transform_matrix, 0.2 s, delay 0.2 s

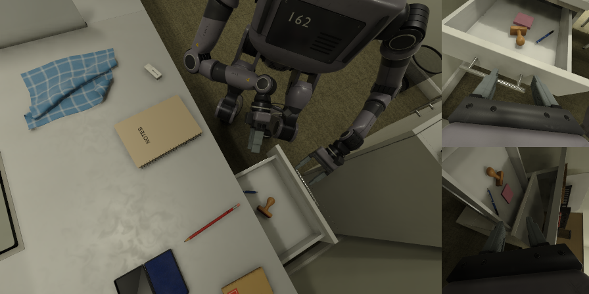R 435 -29 192, 85 16 -50, 49 11 87, 46. L 425 222 69, 65 -42 -63, -54 -84 0, 70. Camera 706 -146 848, -34 1 -94, -30 95 12
right matrix: -0.198 0.485 0.852 0.435 0.980 0.114 0.163 -0.029 -0.018 0.867 -0.498 0.192; gripper: 0.046
left matrix: 0.533 -0.540 0.651 0.425 -0.341 -0.842 -0.419 0.222 0.774 0.001 -0.633 0.069; gripper: 0.070

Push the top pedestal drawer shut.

left matrix: 0.533 -0.540 0.651 0.464 -0.341 -0.842 -0.419 0.181 0.774 0.001 -0.633 0.066
